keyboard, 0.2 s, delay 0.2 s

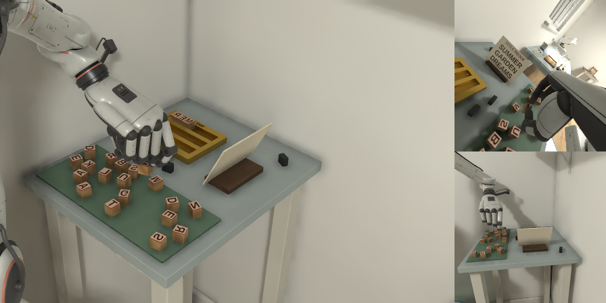R -127 694 975, 7 100 -5, 90 -9 -43, 7, tips 25 47 155, 25 86 157, 9 64 89, -15 61 79, -31 60 72. Camera 769, 3 55 83, 100 -6 0

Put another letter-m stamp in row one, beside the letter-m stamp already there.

> d7 r1 w18 q12 x7
